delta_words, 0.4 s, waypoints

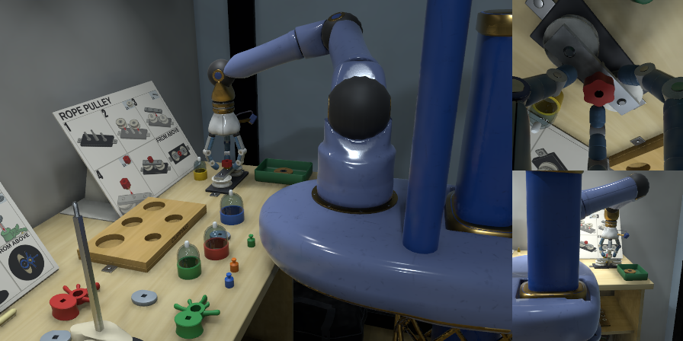R -98 433 1178, -1 100 0, -2 0 -100, 46, tips 0 -31 147, 26 15 147, -27 15 147. Base. Camera 494, -1 36 93, 100 3 0

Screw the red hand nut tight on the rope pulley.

R right 1 up 1 ccw 52 close 1t500502500i499499500m501499500
